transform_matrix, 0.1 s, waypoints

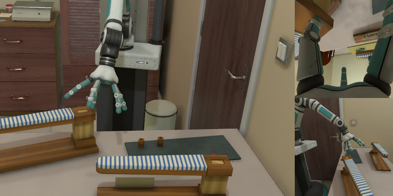R 715 26 1021, 51 -9 -86, 79 44 42, 158, tips 0 -89 147, 112 -37 129, 53 73 147, -53 73 147, -112 -36 129. Base. Camera 1856 263 1629, -90 -5 -44, -9 99 6
matrix: -0.336 0.792 0.509 0.715 0.894 0.438 -0.091 0.026 -0.295 0.425 -0.856 1.021; gripper: 0.158; thumb: 0.000 -0.089 0.147; index: 0.112 -0.037 0.129; middle: 0.053 0.073 0.147; ring: -0.053 0.073 0.147; little: -0.112 -0.036 0.129
base: 0.000 0.000 0.000

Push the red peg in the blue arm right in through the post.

matrix: -0.327 0.793 0.514 0.714 0.904 0.421 -0.073 0.025 -0.275 0.441 -0.855 1.017; thumb: 0.000 -0.091 0.147
base: 0.000 -0.001 0.000
